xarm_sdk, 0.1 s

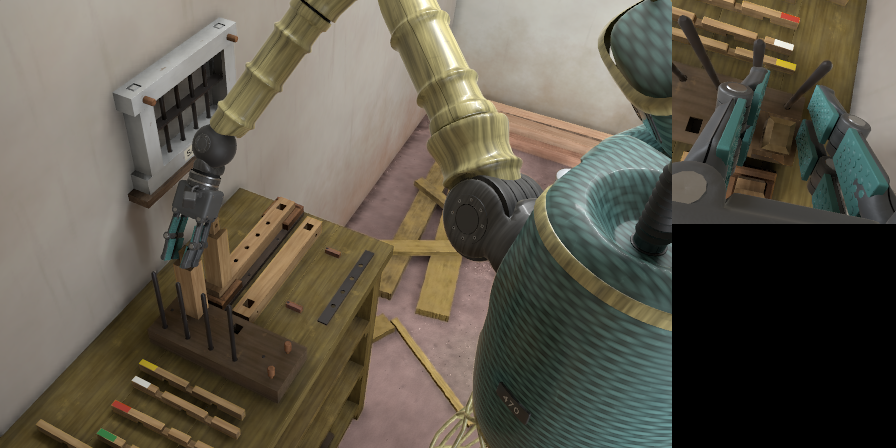R 448 -662 234, 53 33 -79, 53 -85 0, 34. Base. Camera 692 265 1214, -40 -60 -69, -86 52 4
arm.set_servo_cartesian([447.8, -662.2, 234.3, 179.9, -38.2, 32.1])
arm.set_gripper_position(261)
base.move(0.0, 0.0, 0.0)

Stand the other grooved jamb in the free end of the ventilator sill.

arm.set_servo_cartesian([448.0, -661.7, 235.0, 180.0, -38.2, 32.0])
arm.set_gripper_position(3)
base.move(0.0, -0.1, 0.0)
